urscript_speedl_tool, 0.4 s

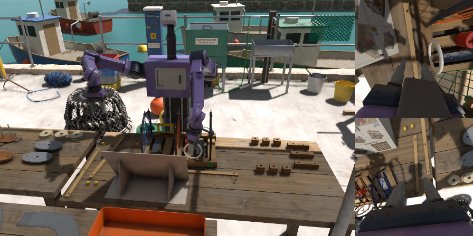R -456 688 1426, 0 100 0, -99 0 14, 50. L 62 877 1301, -10 99 5, 43 0 90, 44. Base. Camera 1033, -1 46 89, 100 2 0

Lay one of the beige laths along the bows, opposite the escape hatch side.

speedl(in_tool([0.000, 0.000, 0.000, 0.00, 0.00, 0.00]), a=5) # right
rq_move(120) # right
speedl(in_tool([-0.016, 0.000, 0.154, 0.02, -0.18, -0.57]), a=5) # left
rq_move(137) # left
set_base([0.000, 0.000, 0.000])
